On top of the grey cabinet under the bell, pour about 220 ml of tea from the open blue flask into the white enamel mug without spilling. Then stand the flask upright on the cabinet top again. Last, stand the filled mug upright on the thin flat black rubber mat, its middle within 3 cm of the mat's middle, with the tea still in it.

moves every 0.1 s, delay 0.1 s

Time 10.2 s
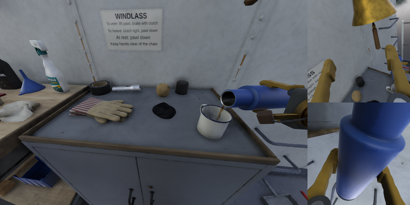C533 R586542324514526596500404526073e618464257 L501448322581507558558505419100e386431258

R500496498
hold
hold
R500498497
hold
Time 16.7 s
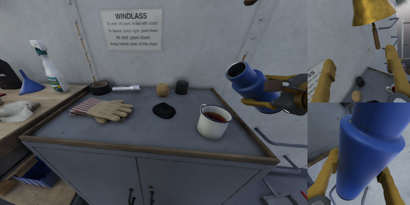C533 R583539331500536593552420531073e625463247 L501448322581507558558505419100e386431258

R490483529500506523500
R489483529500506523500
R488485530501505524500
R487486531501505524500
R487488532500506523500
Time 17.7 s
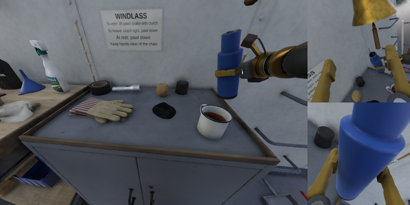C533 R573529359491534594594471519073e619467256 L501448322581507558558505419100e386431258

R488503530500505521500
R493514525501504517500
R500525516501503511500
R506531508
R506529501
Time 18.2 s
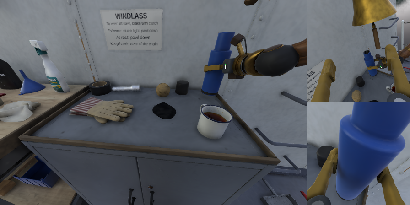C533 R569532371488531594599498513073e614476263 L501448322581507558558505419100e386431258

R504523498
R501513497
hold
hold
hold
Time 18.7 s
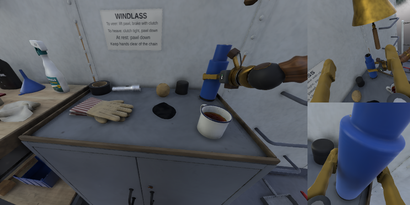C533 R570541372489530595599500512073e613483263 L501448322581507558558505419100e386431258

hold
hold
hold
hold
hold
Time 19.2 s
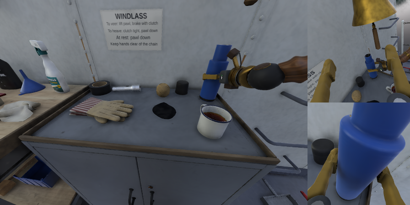C533 R570541372489530595599500512073e613483263 L501448322581507558558505419100e386431258

hold
hold
hold
hold
hold
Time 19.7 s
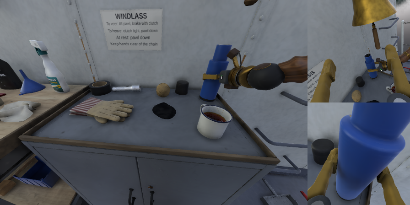C533 R570541372489530595599500512073e613483263 L501448322581507558558505419100e386431258

hold
hold
hold
hold
hold
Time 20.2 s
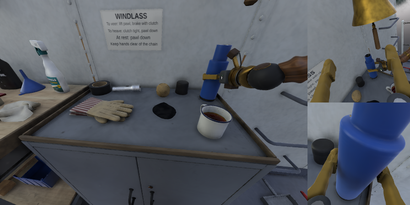C533 R570541372489530595599500512073e613483263 L501448322581507558558505419100e386431258

hold
hold
hold
hold
hold
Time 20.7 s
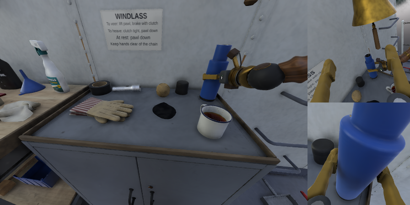C533 R570541372489530595599500512073e613483263 L501448322581507558558505419100e386431258

hold
hold
hold
hold
hold
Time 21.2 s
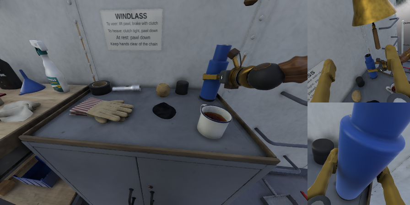C533 R570541372489530595599500512073e613483263 L501448322581507558558505419100e386431258

hold
hold
hold
hold
hold
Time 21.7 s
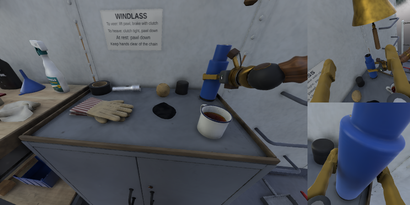C533 R570541372489530595599500512073e613483263 L501448322581507558558505419100e386431258

hold
hold
hold
hold
hold
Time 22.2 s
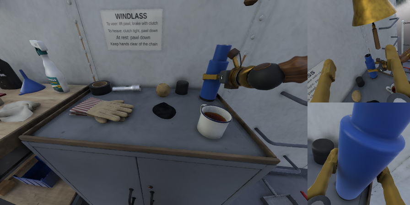C533 R570541372489530595599500512073e613483263 L501448322581507558558505419100e386431258

hold
hold
hold
hold
hold
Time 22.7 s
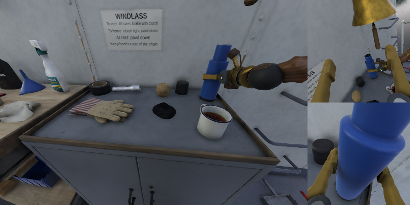C533 R570541372489530595599500512073e613483263 L501448322581507558558505419100e386431258

R500500498499500500527
hold
R500498498500500500500
hold
hold
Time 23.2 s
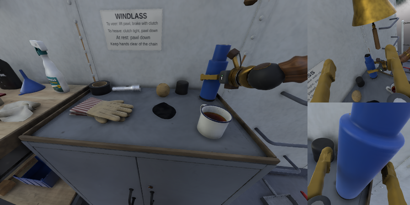C533 R570542372489531594599500512100e613483264 L501448322581507558558505419100e386431258

R500497493
R501494487
R503489475
R504484462
R502482450498499500500
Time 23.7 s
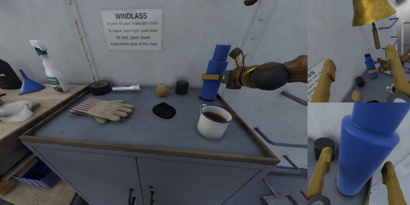C533 R571540369489531594599500512100e615482261 L501448322581507558558505419100e386431258

R498483442494499499500e518478481
R491489439489498498500e511471486 Le506505512
R483495440483498497500e504466494
R479500442480497496500e496465501
R477502443478497496500
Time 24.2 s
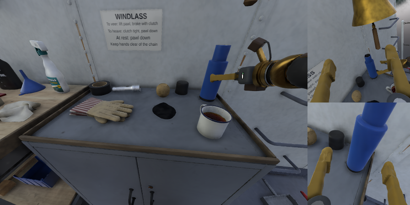C533 R569535348488540591599500513100e624472251 L501448322581507558558505419100e386431259

R476503442477497496500
R476503442476497496500
R476503442476497496500
R476504442476497496500
R477503443477497496500
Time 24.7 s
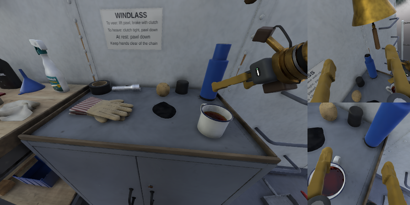C533 R560535326487566574598499518100e622457250 L501447322581507558558505419100e386430258

R478503446479497496500
R482502455482497496500
R487502466487498497500
R492501479491499498500
hold
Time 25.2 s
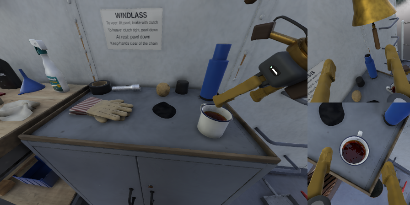C533 R552536307488584554598500522100e615444253 L501447322581507558558505419100e386430258

hold
hold
hold
hold
hold
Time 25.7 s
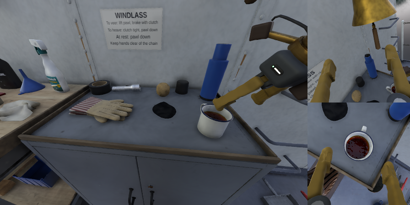C533 R551536305489586550598500522100e614442253 L501447322581507558558505419100e386430258

hold
R499501497
hold
hold
hold
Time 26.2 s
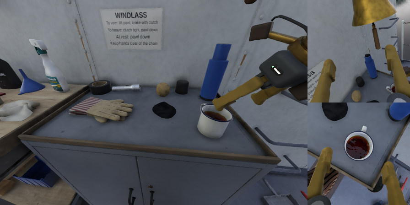C533 R551536305489586550598500522100e613442253 L501447322581507558558505419100e386430258

hold
hold
hold
hold
hold
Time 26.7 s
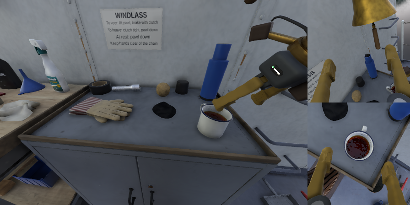C533 R551536305489586550598500522100e613443253 L501447322581507558558505419100e386430258

R499507502
R498514507
R496527516
R495536522
R495538522
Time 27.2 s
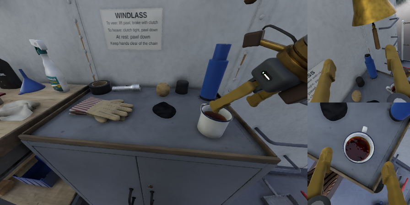C533 R550540307489586550598500522100e612445257 L501447322581507558558505419100e386430258

R496535519
R496528514
R497521510
R498513506
hold
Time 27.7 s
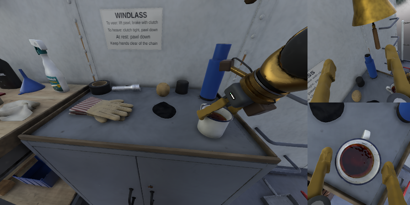C533 R548553315489586550598500522100e608455265 L501447322581507558558505419100e386430258

hold
hold
hold
R500500497500500500460
R500500497500500500460
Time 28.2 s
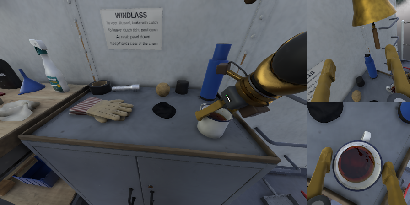C533 R548555317489586550598500522100e607456266 L501447322581507558558505419100e386430258

R500500497500500500460
R500500497500500500490
R500500497500500500490
R500500497500500500490
hold
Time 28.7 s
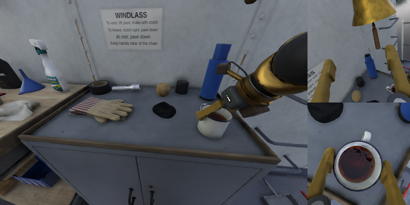C533 R548555316488586550598500522090e607457266 L501447322581507558558505419100e386430258

hold
hold
hold
hold
R499495498
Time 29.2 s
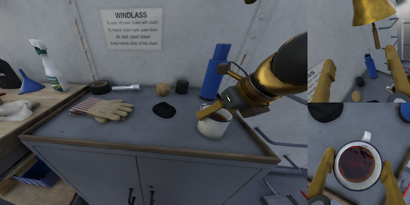C533 R548555316488586550598500522090e607457266 L501447322581507558558505419100e386430258

R497489500
R489480506500499500500
R480475512500497499500
R469478519501496499500
R460486525501495500500
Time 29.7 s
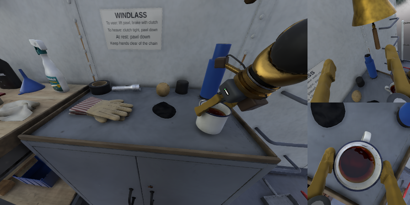C533 R545550318488586550597500523090e605452266 L501447322581507558558505419100e386430258

R454493529501494500500
R452497531500493500500
R451498531500493500500
R451498530500493500500
R453500528500493500500
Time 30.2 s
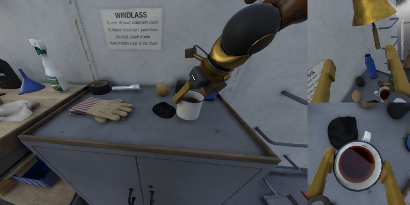C533 R528547331485586549595500531090e588449275 L501447322581507558558505419100e386430258

R456503526500494500500
R467510519
R478517511
R490520503
R497517499
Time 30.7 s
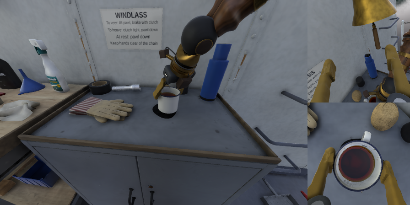C533 R512550342481586547593500538090e571452281 L501447322581507558558505419100e387430258

hold
hold
R501501495500499500500
hold
hold
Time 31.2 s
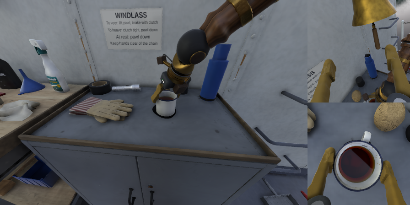C533 R511554343481586547593500538090e570456282 L501447322581507558558505419100e386430258

hold
R501502495500500499510
hold
hold
R500501496
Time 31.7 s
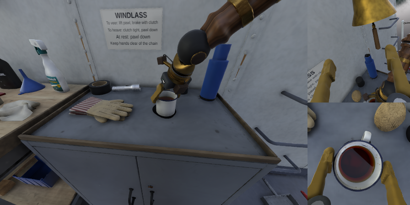C533 R511554343480586547592500539100e570456282 L501447322581507558558505419100e386430258

R501498495
R502494492
R504485488
R506474482
R509463477
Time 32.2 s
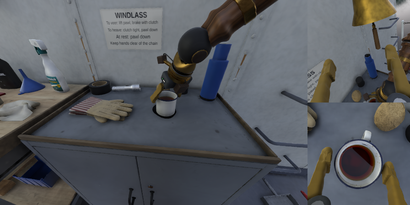C533 R511552342480586547592500539100e571455282 L501447322581507558558505419100e386430258

R511455472500501500500
R511453470
R511454471
R509461475
R507470480
